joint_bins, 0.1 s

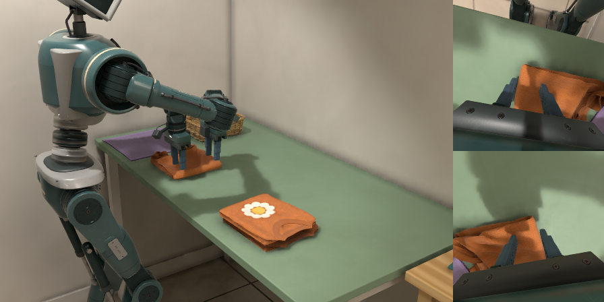R joints 66 18 -85 84 -110 85 66, 457 -40 856, -4 0 -100, 0 -100 0, 46. L joints 62 9 -93 104 60 -90 95, 318 -44 855, 3 0 -100, 1 100 0, 47. Torso joints 445. Base. Camera -479 -1603 1579, 50 79 -36, 84 -54 -1

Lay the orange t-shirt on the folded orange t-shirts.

126 127 127 125 126 125 127 107 127 128 124 125 126 133 128 108 129 128 128 128
